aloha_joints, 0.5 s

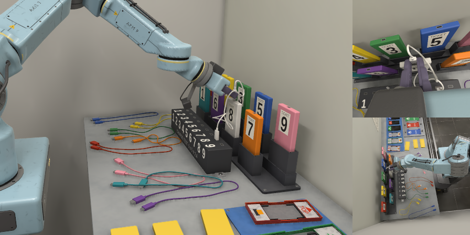R joints -61 57 -65 114 -24 -37 87, 665 144 976, 85 0 -53, 0 -100 -1, 11. Torso joints 522. Base. Camera 254 -732 1212, 27 91 -31, 96 -27 3
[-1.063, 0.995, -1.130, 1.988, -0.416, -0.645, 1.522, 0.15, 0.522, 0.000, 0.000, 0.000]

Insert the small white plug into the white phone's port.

[-1.048, 1.023, -1.106, 1.985, -0.394, -0.657, 1.520, 0.01, 0.521, 0.000, 0.000, 0.000]
